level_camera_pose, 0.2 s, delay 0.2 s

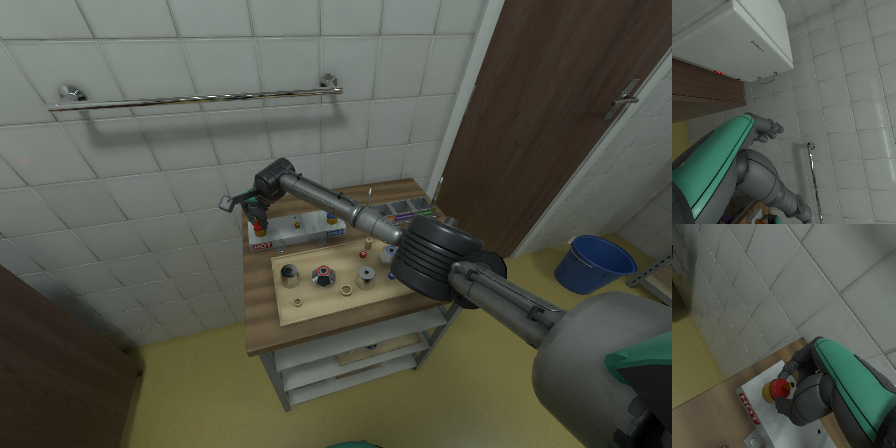R -196 483 502, 0 100 1, -71 0 71, 9, tips 7 29 123, 16 63 125, 7 44 64, -10 41 57, -21 41 52. L -508 109 -19, 25 -17 95, 86 -41 -30, 96, tips 15 12 123, 21 -106 124, 4 -106 125, -13 -107 122, -28 -104 102. Base. Head -16 38. Camera 549, 2 69 72, 100 -3 0
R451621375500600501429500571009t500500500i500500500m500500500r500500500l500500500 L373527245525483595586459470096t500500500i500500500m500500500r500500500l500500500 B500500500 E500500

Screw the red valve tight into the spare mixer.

R451621375500600501431499572000t517533487i504472488m500500499r500503499l500501499
